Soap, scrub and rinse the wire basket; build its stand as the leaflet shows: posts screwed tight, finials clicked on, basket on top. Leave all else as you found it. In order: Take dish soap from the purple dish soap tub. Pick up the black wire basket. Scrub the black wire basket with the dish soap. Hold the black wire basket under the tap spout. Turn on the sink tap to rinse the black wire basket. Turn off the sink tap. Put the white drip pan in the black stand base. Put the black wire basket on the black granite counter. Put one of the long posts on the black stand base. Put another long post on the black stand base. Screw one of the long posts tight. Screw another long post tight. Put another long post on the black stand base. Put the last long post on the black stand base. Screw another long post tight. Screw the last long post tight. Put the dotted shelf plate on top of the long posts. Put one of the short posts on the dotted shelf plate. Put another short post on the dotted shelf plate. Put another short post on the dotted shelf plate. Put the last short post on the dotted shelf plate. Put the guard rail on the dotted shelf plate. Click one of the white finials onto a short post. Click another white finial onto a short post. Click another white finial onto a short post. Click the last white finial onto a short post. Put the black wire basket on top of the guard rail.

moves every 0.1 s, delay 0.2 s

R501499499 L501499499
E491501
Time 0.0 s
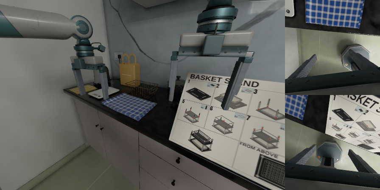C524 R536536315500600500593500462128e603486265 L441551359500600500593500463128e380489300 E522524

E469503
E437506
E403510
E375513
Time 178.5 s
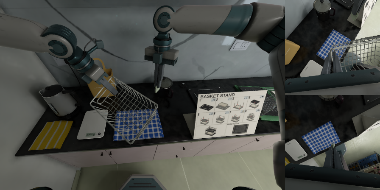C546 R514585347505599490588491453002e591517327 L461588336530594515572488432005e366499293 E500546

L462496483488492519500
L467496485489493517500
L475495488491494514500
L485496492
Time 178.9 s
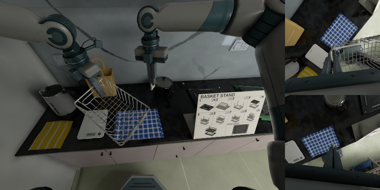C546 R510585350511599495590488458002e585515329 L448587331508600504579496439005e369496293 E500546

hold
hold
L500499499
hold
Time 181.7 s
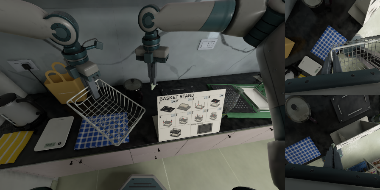C546 R511585350511599495590488458002e585515329 L444587330500600500582500442005e371494293 E500546

B508444489
B507452490
B506461492
B505471494
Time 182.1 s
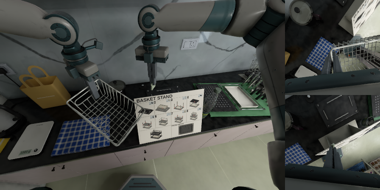C546 R510585350510599495590488458002e584515329 L443587330500600500582500442005e369494293 E500546

R496499498500500499500 B503482496
B501491498
B501493498
B504487497
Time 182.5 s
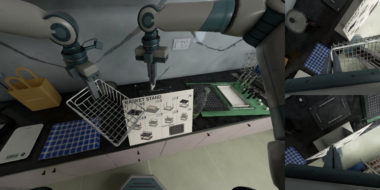C546 R510585350511599495590488458002e583515329 L443587330500600500582500442005e369494293 E500546

B507476496
B510465494
B513456492
B515448490
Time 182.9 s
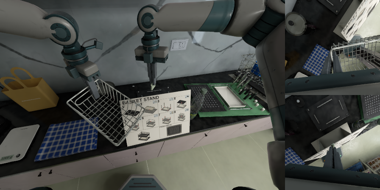C546 R512585350512599495590487458002e588516330 L445587330501600500582499442005e374494295 E500546

B516442489
B517437488
B518434487
B519433487
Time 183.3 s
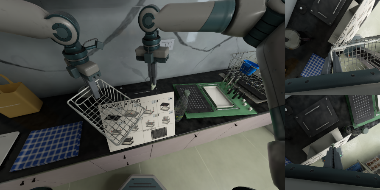C546 R511585350511599495590487458002e585516329 L444587330500600500582500442005e371494294 E500546

B519433487
B518434487
B517437487
B516442489
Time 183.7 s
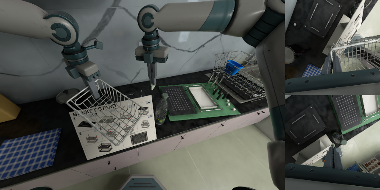C546 R511585350511599495590488458002e584515329 L444587330500600500582500442005e370494293 E500546

B514449490
B512457492
R498499498 B509467493
B507476495
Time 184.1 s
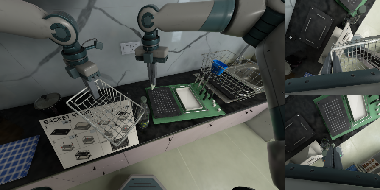C546 R510585350511599495590488458002e583515329 L443587330500600500582500442005e369494293 E500546

B504487497
B502494499
B503492498
B508483497
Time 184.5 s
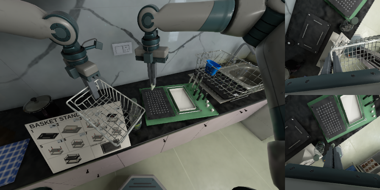C546 R510585350511599495590488458002e583515329 L443587330500600500582500442005e369494293 E500546

B512473495
B516463492
B519454490
B523447489
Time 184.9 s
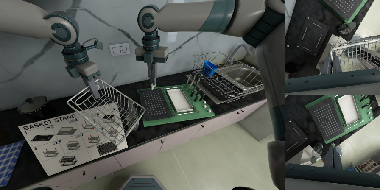C546 R512585351512599495590487458002e587516330 L445587330501600500582499442005e373494295 E500546

B525442488
B526439487
B527437487
B527436486
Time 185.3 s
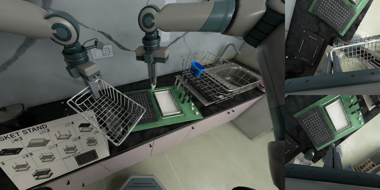C546 R511585350511599495590487458002e585516329 L444587330500600500582500442005e371494294 E500546

B527436486
B526438487
B524442488
B521448489
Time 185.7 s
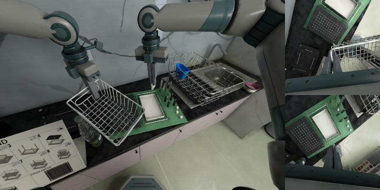C546 R511585350511599495590488458002e584515329 L444587330500600500582500442005e370494293 E500546

B519456490
B516464492
B512473494
B507483497
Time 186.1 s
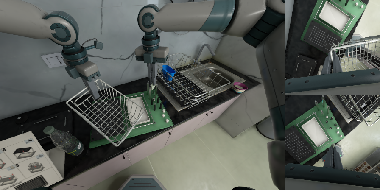C546 R510585350511599495590488458002e584515329 L443587329500600500582500442005e369494293 E500546

B503493499
B503494499
B507488497
B513478495
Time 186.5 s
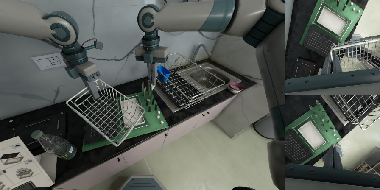C546 R511585350511599495590488458002e584515329 L444587329500600500582500442005e370494293 E500546

B518469493
B523460491
B528453490
B531447489
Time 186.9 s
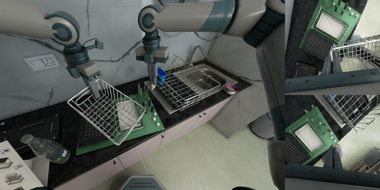C546 R512585351512599495590487458002e587516329 L445587330501600500582500442005e373494295 E500546

B533443488
B534441487
B535440486
B534439486
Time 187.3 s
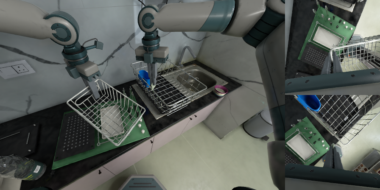C546 R511585350511599495590487458002e585516329 L444587330501600500582500442005e371495294 E500546

B534440486
B532444487
B530449488
B526455490
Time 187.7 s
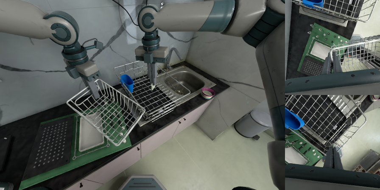C546 R511585350511599495590488458002e584515329 L444587330500600500582500442005e370494293 E500546

B522462492
B517470493
B512479495
B506489497
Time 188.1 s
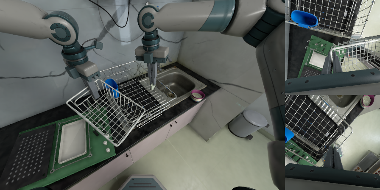C546 R510585350511599495590488458002e584515328 L443587329500600500582500442005e370494293 E500546

B503495499
B506493498
B512485497
B519475494
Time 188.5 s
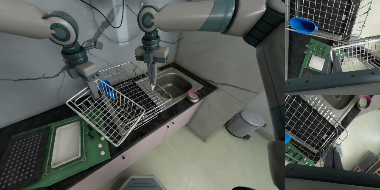C546 R511584350511599495590487458002e585515330 L444587330501600500582500442005e371494294 E500546

B525467492
B531460490
B536454488
B539450487
